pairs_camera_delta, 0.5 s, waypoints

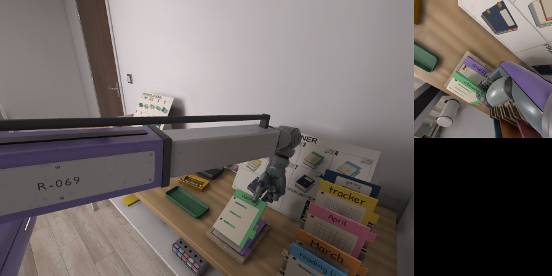R 154 200 600, -65 62 -44, 31 74 59, 0, tips 15 39 122, 23 54 121, 6 54 122, -8 29 64, -17 31 56. Base. Camera 517, 1 -92 -38

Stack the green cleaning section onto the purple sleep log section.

position x=+8 y=+23 z=+19 rotation rx=+0.1 ry=+0.0 rz=+0.0 grip=+1 thumb thumb_x=+1 thumb_y=+17 thumb_z=-7 index index_x=-1 index_y=-5 index_z=-2 middle middle_x=-1 middle_y=-7 middle_z=-4 ring ring_x=+0 ring_y=+0 ring_z=-1 little little_x=+0 little_y=+0 little_z=+1
